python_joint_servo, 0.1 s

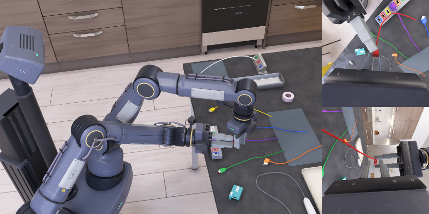R joints -75 70 -22 72 -110 46 41, 508 337 152, 95 31 -2, -1 8 100, 22. L joints -9 32 -27 55 -1 91 150, 544 339 161, 1 -7 -100, 27 96 -7, 18. Torso joints 374. Camera 790 -529 1204, -39 61 -69, 88 48 -7
right.servo_j([-1.314, 1.221, -0.382, 1.265, -1.925, 0.802, 0.710])
right.gripper.move(0.022)
left.servo_j([-0.150, 0.560, -0.476, 0.967, -0.021, 1.583, 2.616])
left.gripper.move(0.018)
torso.move(0.374)

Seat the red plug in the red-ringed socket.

right.servo_j([-1.294, 1.246, -0.382, 1.214, -1.921, 0.790, 0.696])
left.gripper.move(0.000)
